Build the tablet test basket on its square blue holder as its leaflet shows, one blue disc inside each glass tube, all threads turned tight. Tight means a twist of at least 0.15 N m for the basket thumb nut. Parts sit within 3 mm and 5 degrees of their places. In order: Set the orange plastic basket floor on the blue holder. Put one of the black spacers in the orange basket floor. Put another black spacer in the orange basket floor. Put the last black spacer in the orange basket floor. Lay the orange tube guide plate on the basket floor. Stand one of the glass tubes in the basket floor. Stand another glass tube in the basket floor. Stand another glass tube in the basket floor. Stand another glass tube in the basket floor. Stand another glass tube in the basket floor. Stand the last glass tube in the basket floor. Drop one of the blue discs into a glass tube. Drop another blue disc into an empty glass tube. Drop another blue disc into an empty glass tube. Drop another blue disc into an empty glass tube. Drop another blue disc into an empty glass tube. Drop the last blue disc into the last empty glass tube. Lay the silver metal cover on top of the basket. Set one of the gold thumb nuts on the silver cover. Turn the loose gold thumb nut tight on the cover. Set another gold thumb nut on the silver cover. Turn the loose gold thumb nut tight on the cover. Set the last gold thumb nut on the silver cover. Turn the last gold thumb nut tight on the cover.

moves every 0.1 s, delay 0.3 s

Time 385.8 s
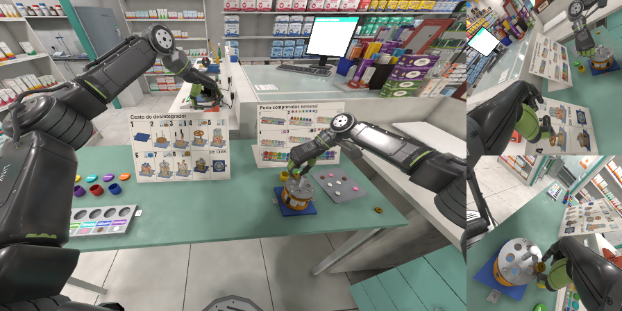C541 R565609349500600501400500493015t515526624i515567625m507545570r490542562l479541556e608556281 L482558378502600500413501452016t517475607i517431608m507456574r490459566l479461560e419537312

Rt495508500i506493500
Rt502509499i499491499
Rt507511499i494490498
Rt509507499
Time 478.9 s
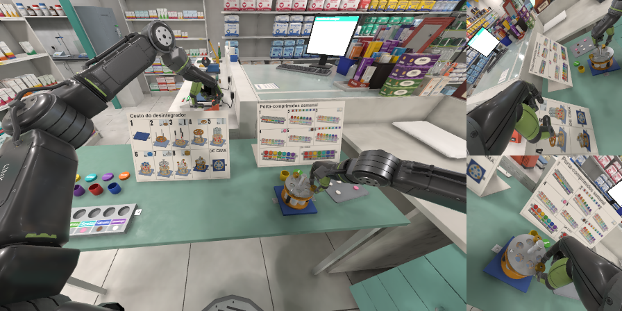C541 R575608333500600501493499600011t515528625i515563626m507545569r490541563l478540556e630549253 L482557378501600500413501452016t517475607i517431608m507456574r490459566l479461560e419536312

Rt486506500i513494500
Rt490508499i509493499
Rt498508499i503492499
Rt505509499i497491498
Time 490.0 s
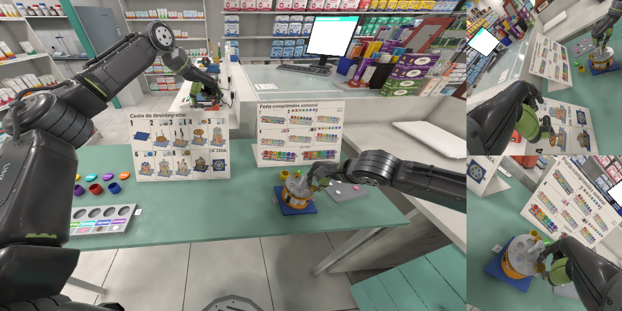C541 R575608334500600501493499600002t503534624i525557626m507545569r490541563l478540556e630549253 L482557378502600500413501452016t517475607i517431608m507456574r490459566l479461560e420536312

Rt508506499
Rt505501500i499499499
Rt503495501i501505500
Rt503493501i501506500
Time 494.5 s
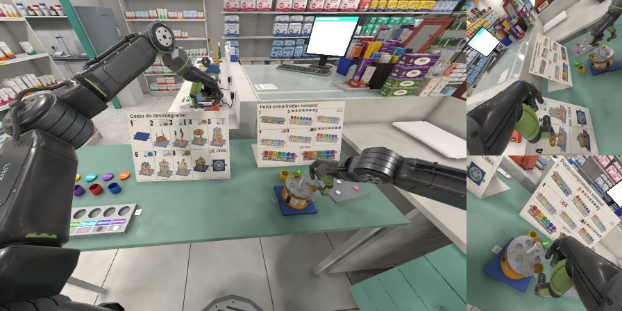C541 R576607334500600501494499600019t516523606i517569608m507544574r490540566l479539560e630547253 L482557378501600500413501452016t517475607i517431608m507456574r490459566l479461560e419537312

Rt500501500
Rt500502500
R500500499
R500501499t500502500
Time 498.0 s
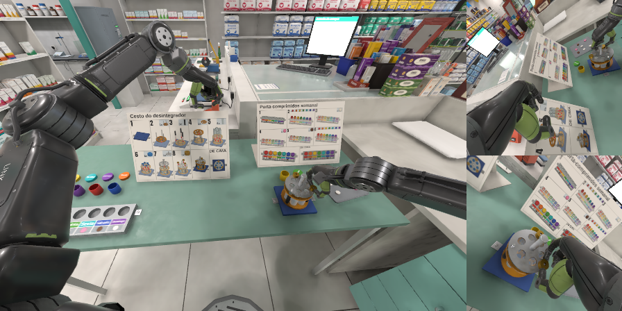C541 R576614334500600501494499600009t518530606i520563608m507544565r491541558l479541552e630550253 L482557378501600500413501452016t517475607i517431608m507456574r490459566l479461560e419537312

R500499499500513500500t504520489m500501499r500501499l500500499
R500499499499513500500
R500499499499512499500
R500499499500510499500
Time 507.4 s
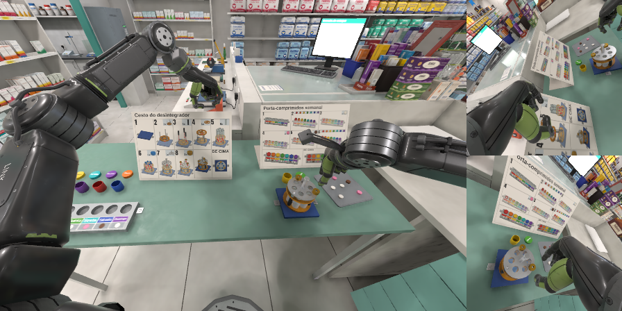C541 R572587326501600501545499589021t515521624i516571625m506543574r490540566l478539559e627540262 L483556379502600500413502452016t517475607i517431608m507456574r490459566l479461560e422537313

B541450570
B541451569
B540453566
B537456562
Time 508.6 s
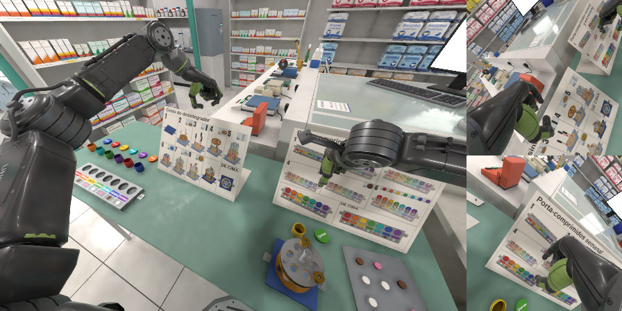C542 R570588325500600501545499589023t515521624i515573626m506543574r490540566l478540560e623540260 L481557378501600500413501451016t517475607i517431608m507456574r490459566l479461560e417537311

hold
R502501501
hold
hold
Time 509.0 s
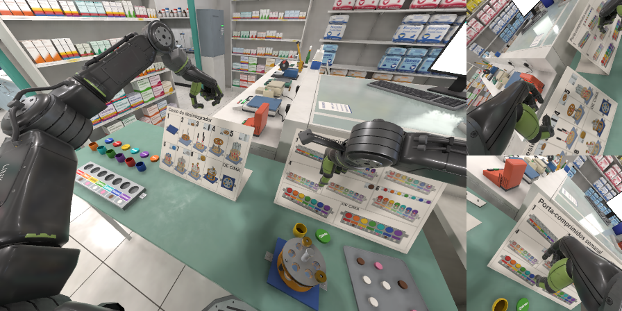C541 R571587326500600501545499589023t515521624i515573626m506543574r490540566l478540560e626540261 L482556378502600500412502452016t517475607i517431608m507456574r490459566l479461560e420537312

hold
hold
R510493498500499500500
R521486497500497500500
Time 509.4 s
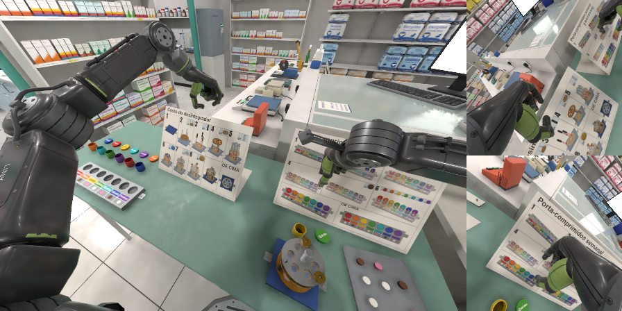C541 R571588326500600501545500589023t515521624i515573626m506543574r490540566l478540560e625540261 L482557378501600500412501452016t517475607i517431608m507456574r490459566l479461560e419537312

R532479496500496500500
R539474494500495500500
R544470493500494500500
R547469494500493500500
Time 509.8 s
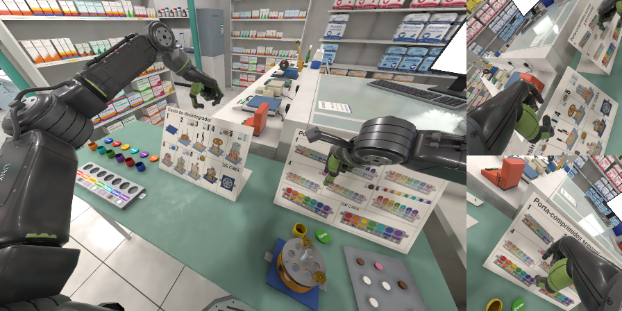C541 R575585325500600501543499590023t515521624i515573626m506543574r490540566l478540560e627540257 L482557378502600500413501452016t517475607i517431608m507456574r490459566l479461560e420537312

R548470496500493500500
R547472499501493500500e506501476
R548473501501493500500e504500481
R550476503500493499500e502500489
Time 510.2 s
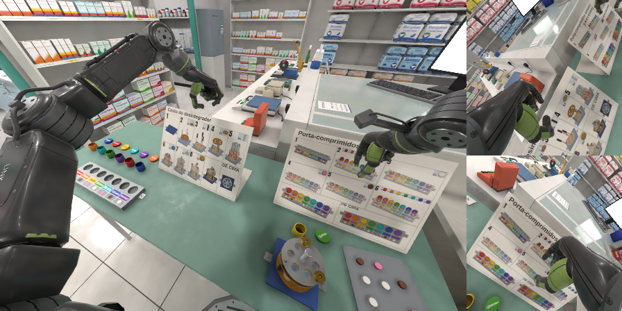C541 R594573323500600500535500594023t515521624i515573626m506543574r490540566l478540560e633541242 L482557378502600500413501452016t517475607i517431608m507456574r490459566l479461560e419537312

R552480504500493499500e501500494
R552485504500492499500
R553491502500492499500
R554498499500491500500
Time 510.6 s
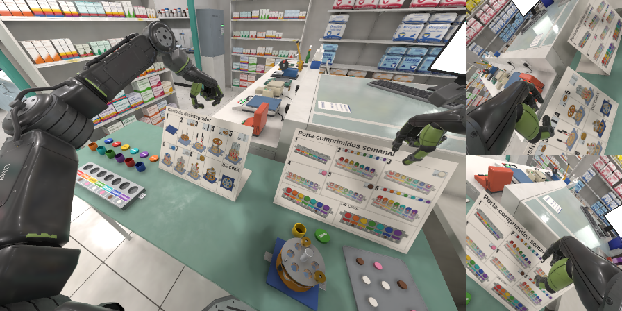C541 R615562324500600501525500597023t515521624i515573626m506543574r490540566l478540560e635542233 L482557379501600500413501452016t517475607i517431608m507456574r490459566l479461560e419537312

R554506497501491500500
R552515496501491499500
R547524495500491499500
R542532495500492499500
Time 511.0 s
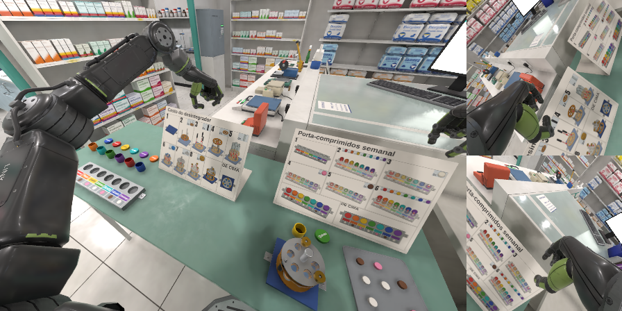C541 R638558325499600500513500599023t515521624i515573626m506543574r490540566l478540560e636543232 L482557379501600500413501452016t517475607i517431608m507456574r490459566l479461560e419537312

R533541497501492499500
R525547497501492499500e501510504
R517551497500492499500
R509552498500491499500
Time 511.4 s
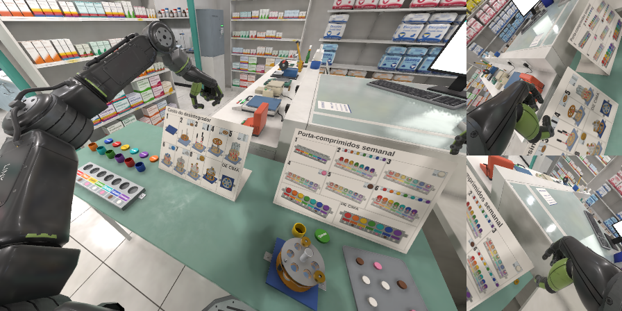C541 R659569323499600500500500600023t515521624i515573626m506543574r490540566l478540560e636546233 L482557379501600500413501452016t517475607i517431608m507456574r490459566l479461560e419537312

R502554499500490499500
R497554499501490500500
R493551499501490500500
R492547499500491500500
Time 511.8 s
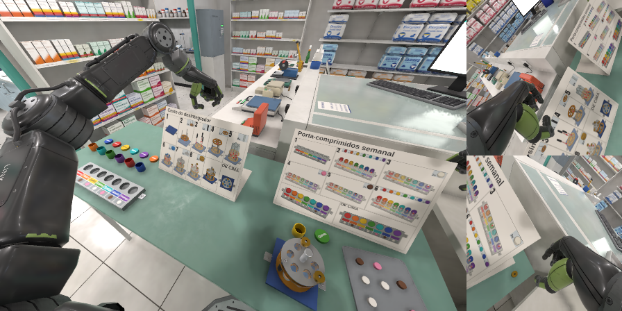C541 R668591323500600500488500599023t515521624i515573626m506543574r490540566l478540560e636552235 L482557379501600500413501452016t517475607i517431608m507456574r490459566l479461560e419537312

R492541499500492500500
R493533500500494500500e496510511
R496523499
R497514499501499499500
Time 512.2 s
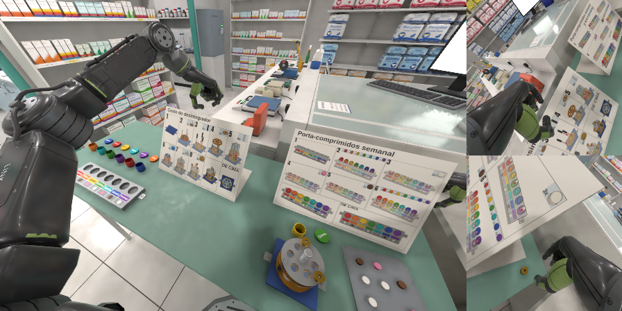C541 R666614323500600501473499596023t515521624i515573626m506543574r490540566l478540560e635560237 L482557379501600500413501452016t517475607i517431608m507456574r490459566l479461560e419537312

R498507498
hold
hold
hold
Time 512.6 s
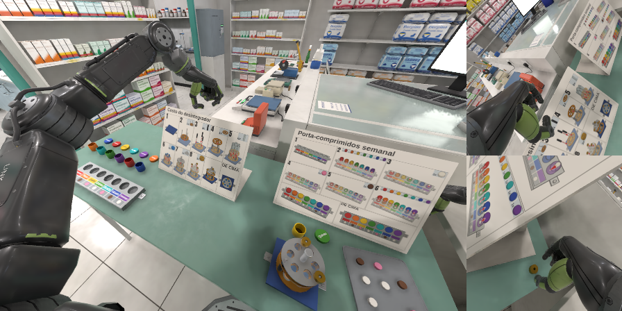C541 R665625323500600501467499595023t515521624i515573626m506543574r490540566l478540560e634563240 L482557378501600500413501452016t517475607i517431608m507456574r490459566l479461560e419537312

hold
hold
R497498500
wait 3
R499504498
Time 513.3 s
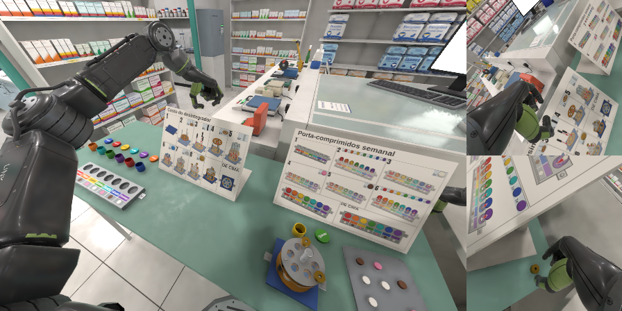C541 R665626323500600501467499595023t515521624i515573626m506543574r490540566l478540560e634563240 L482557378501600500413501452016t517475607i517431608m507456574r490459566l479461560e419537312

R499510498499500500500
R498513499
R498512500
R499510499
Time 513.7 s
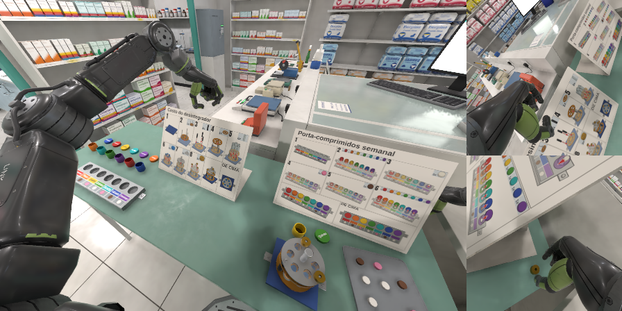C541 R665627323500600501468499595023t515521624i515573626m506543574r490540566l478540560e634563240 L482557378501600500413501452016t517475607i517431608m507456574r490459566l479461560e419537312

R499506499
hold
hold
Rt500507500i500493500
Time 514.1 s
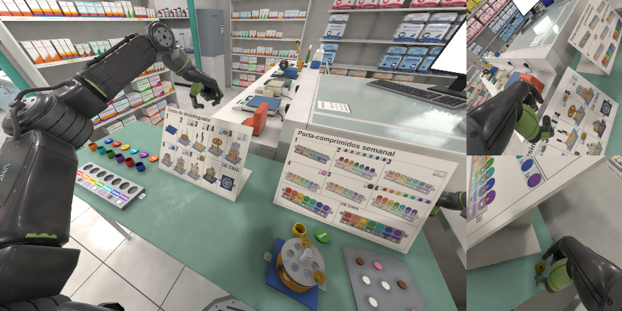C541 R665633323500600500467500595023t515521624i515573626m506543574r490540566l478540560e633566242 L482557378501600500413501452016t517475607i517431608m507456574r490459566l479461560e419537312

Rt500503500i500497500
Rt501507499i501492499m500500498r500500498l501500498
Rt501509498i501490498m500500497r500500497
Rm500500497r500500497l501500497
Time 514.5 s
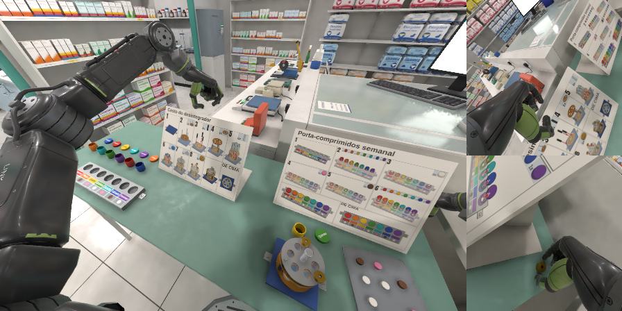C541 R665633323500600500467500595018t515524624i515571626m506543574r490540566l478540560e633566242 L482557378501600500413501452016t517475607i517431608m507456574r490459566l479461560e419537312

Rt500506499m500500497r500500497
Rt500506499i500495499m500500497r500500497l500500498
Rm500500497r500500497l500500498
Rt501506499i501494499m500500497r500500497l500500498
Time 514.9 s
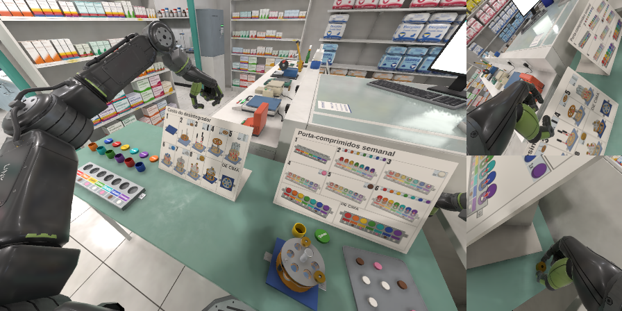C541 R665633323500600500467500595009t515530623i516564625m507543571r490540563l479540557e633566242 L482557378501600500413501452016t517475607i517431608m507456574r490459566l479461560e419537312

Rt501507499m500500497r500500497l500501498
Ri501493498m500500497l500501498
Rm500500497r500501497l500501498
hold
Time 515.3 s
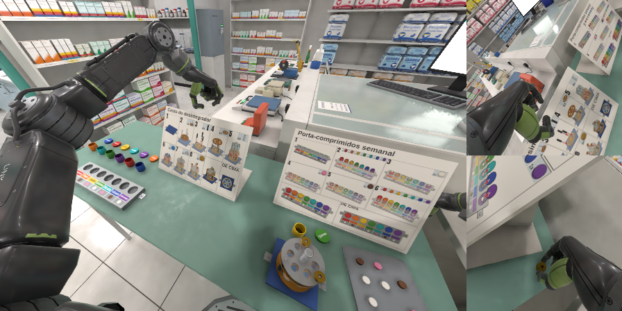C541 R665633323500600500467500595009t515530624i516564625m507544567r490540560l479540554e633566242 L482557378501600500413501452016t517475607i517431608m507456574r490459566l479461560e419537312

R499496499
R499490498500499500500t501508498i501493498m500501499r499501499l500501499
R500482496500498500500
R502469490500496500500
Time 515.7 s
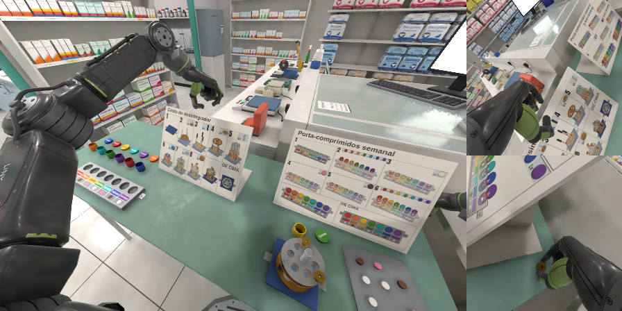C541 R665633323500600500467500595009t515530624i515563625m507544564r490541557l478541552e633566242 L482557378501600500413501452016t517475607i517431608m507456574r490459566l479461560e419537312

R504456484501493500500m500501499r500502499
R506450479500490500500
R507449476500487500500
R505450475500485500500
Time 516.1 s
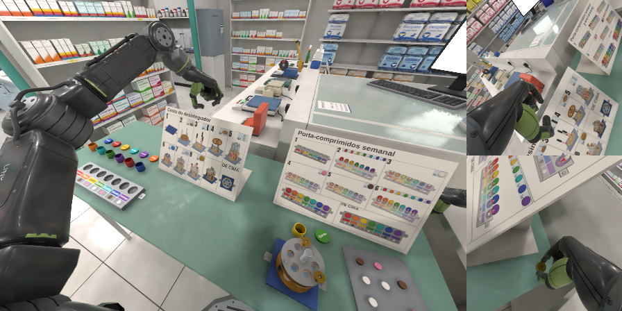C541 R666624320500600500463500593009t515530624i515563625m507545563r490542556l478542551e634564239 L482557378501600500413501452016t517475607i517431608m507456574r490459566l479461560e419537312

R503450474499484500500e500482501 Le502501501
R498451475499483501500e498480504
R492454478500482501500e499484505
R484459483500481500500
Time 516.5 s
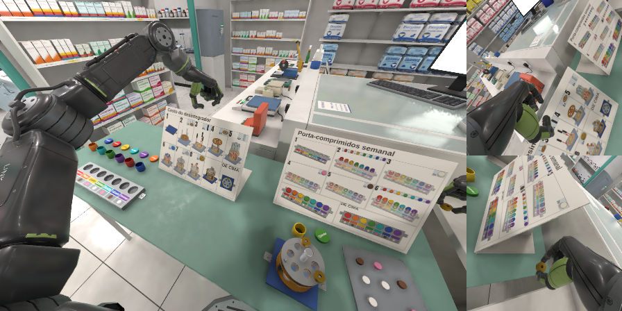C541 R669603310501600501446499584009t515530624i515563625m507545563r490543556l478542551e636557235 L482557379501600500413501452016t517475607i517431608m507456574r490459566l479461560e419537312

R477465488499481500500
R469473494499480500500
R462479500499480500500
R457485503500481500500
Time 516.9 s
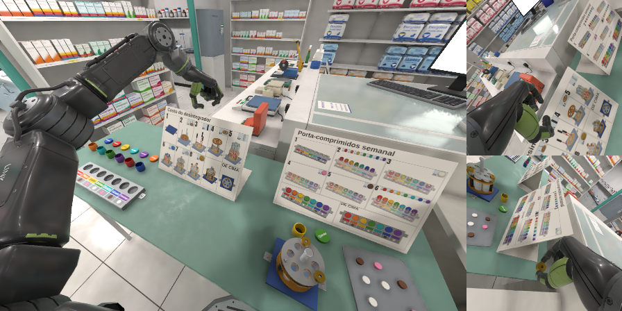C541 R665585302500600501426499567009t515530624i515563625m507545563r490543556l478542551e636550234 L482557379501600500413501452016t517475607i517431608m507456574r490459566l479461560e419537312

R454490504500481501500
R453495503499481501500
R452498503500481501500
R454500501500482501500e499499503
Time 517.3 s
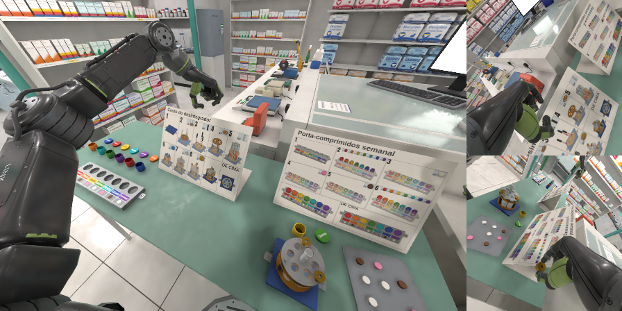C541 R649577302501600501410500543009t515530624i515563625m507545563r490543556l478542551e636549234 L482557379501600500413501452016t517475607i517431608m507456574r490459566l479461560e419537312

R455502498500482501500
R456503496500482500500
R458505494500482500500
R458505493500481501500
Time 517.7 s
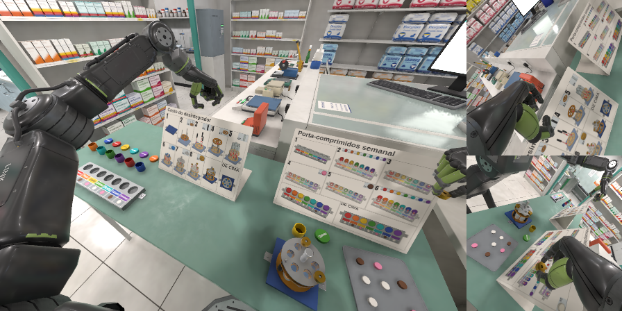C541 R629577303500600501401500516009t515530624i515563625m507545563r490543556l478542551e636549234 L482557378501600500412501452016t517475607i517431608m507456574r490459566l479461560e419537312

R459505492500481501500
R460504491500481501500
R460504490500481501500e497498512
R460504489500482500500
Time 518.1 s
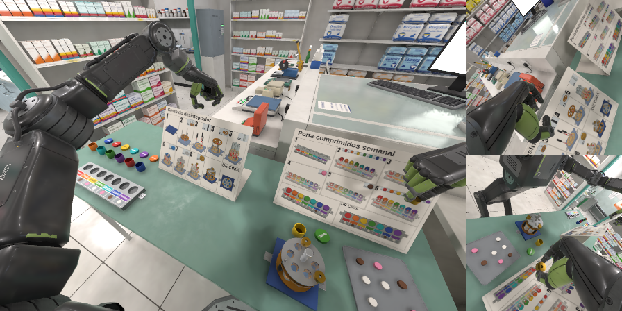C541 R612580301500600501401501488009t515530624i515563625m507545563r490543556l478542551e636550236 L482557379501600500413501452016t517475607i517431608m507456574r490459566l479461560e419537312

R461503489500482500500
R460502489500481501500
R460501489500481501500
R461501490500482500500
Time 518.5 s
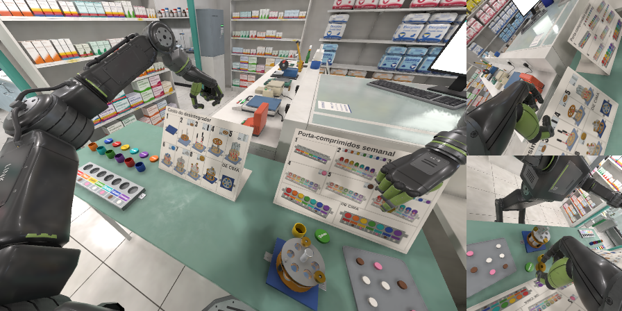C541 R595582297501600501408501462009t515530624i515563625m507545563r490543556l478542551e635550240 L482557378501600500413501452016t517475607i517431608m507456574r490459566l479461560e419537312

R461500490500482500500e490497525
R462500489500482500500e489496525
R464501489500482500500e486497528
R465503489499482501500e485499528
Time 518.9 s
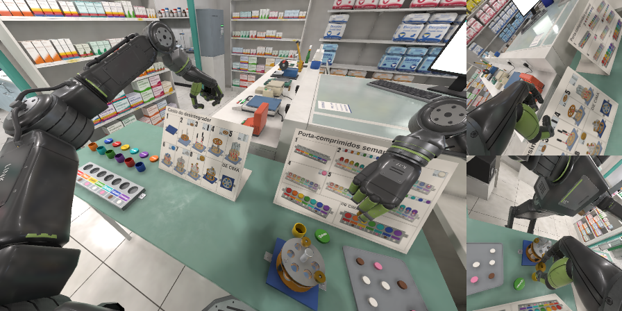C541 R578583293500600501422501437009t515530624i515563625m507545563r490543556l478542551e632550248 L482557378501600500413501452016t517475607i517431608m507456574r490459566l479461560e419537312

R466504489499482501500
R469506489500481500500
R471507489501481500500
R473509488500482501500
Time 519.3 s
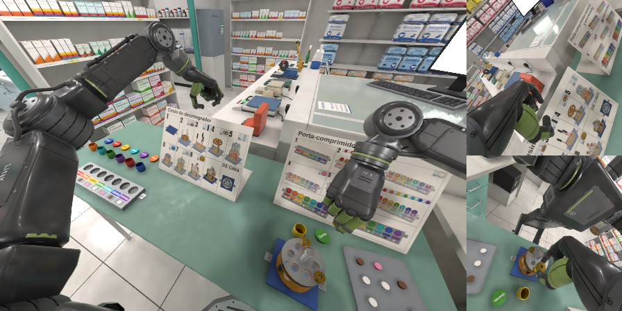C541 R563584289500600500442501418009t515530624i515563625m507545563r490543556l478542551e627549260 L482557378501600500413501452016t517475607i517431608m507456574r490459566l479461560e419537312

R474511488500482501500
R476514489500482500500e476504525
R477516489500481500500e477504523
R480519489500482500500
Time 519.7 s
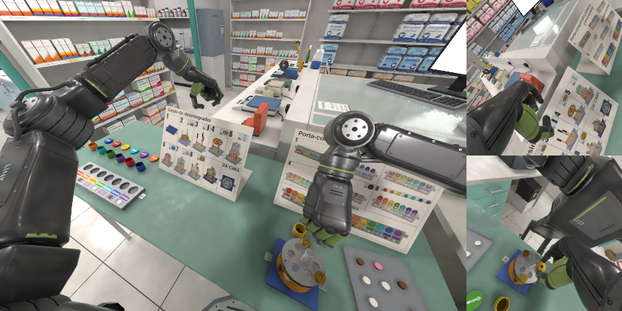C541 R550588285500600501467501406009t515530624i515563625m507545563r490543556l478542551e619550271 L482557378501600500413501452016t517475607i517431608m507456574r490459566l479461560e420537312

R482521489500484500500
R487522491500487500500
R490522493500490501500
R495516496500494501500
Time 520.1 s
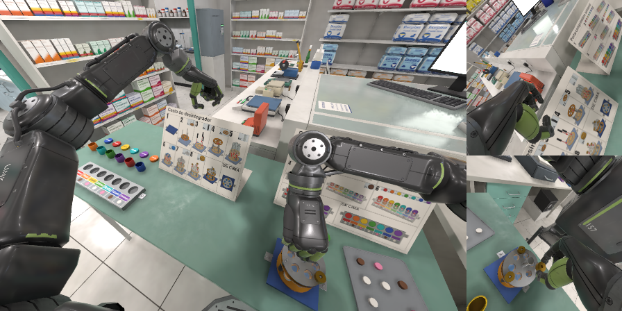C541 R541596280501600501494501400009t515530624i515563625m507545563r490543556l478542551e609553281 L482557378502600500413501452016t517475607i517431608m507456574r490459566l479461560e420537312

R499510497
R500505498501499500500t500508498i501494499
hold
R500500499
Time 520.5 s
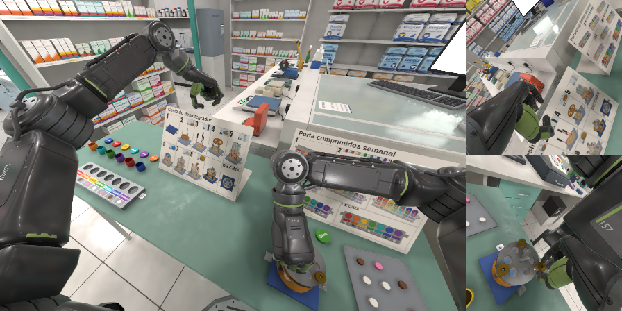C541 R537604278500600500507500400009t515530624i515563625m507545563r490543556l478542551e603558286 L482557378502600500413501452016t517475607i517431608m507456574r490459566l479461560e420537312

Rt500508498i501492498
hold
R501499499
hold
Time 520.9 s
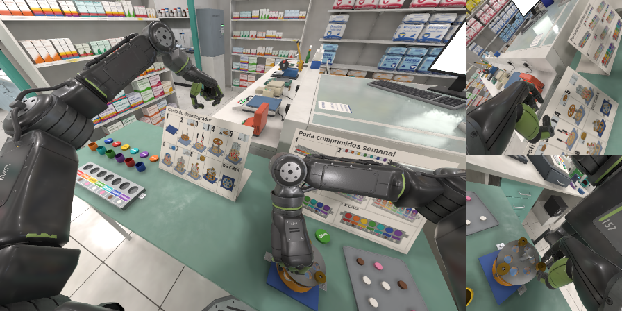C541 R537606278500600501508501400009t515531624i516564625m507545562r490543556l478542551e603559286 L482557378502600500413501452016t517475607i517431608m507456574r490459566l479461560e420537312

hold
R502499499
R503500498
hold
hold
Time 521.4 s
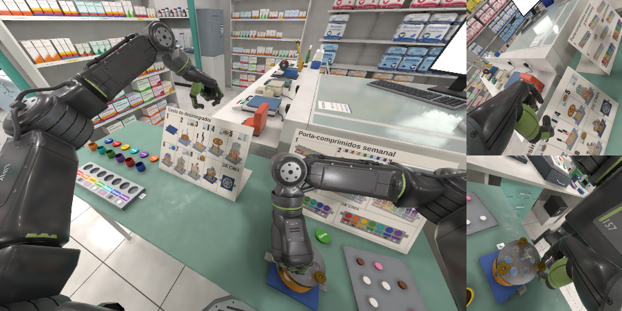C541 R537606278500600501507501400009t514531624i516564625m507545562r490543556l478542551e603559286 L482557378502600500413501452016t517475607i517431608m507456574r490459566l479461560e420537312

R500499499t502508498
hold
hold
R500500500
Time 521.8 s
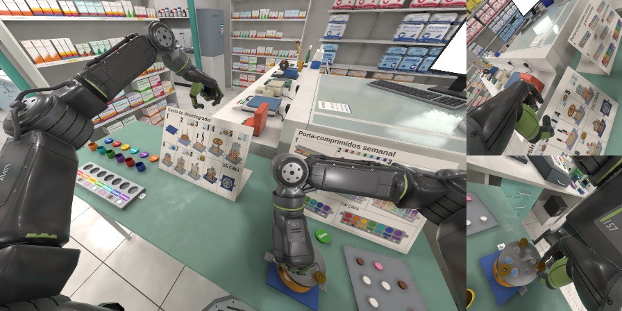C541 R538606278500600501507501400009t514531624i516564625m507545562r490543556l478542551e603559285 L482557378502600500413501452016t517475607i517431608m507456574r490459566l479461560e420537312

R500502500
R500503499
R500504499
R500505498
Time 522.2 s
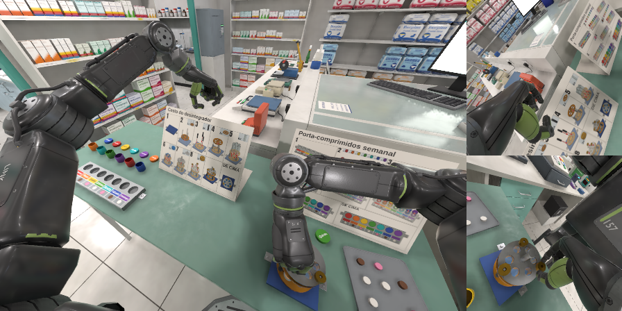C541 R537606278500600501507501400009t515531624i516564625m507545562r490543556l478542551e603559286 L482557378502600500413501452016t517475607i517431608m507456574r490459566l479461560e420537312

R500504498
hold
hold
Rt501510498i501490498
